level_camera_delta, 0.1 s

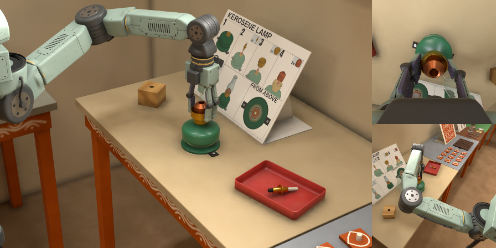R 49 845 1559, 0 100 0, -76 0 65, 58. Camera 959, 0 50 87, 100 -1 0

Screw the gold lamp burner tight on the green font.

R500500500500558499493
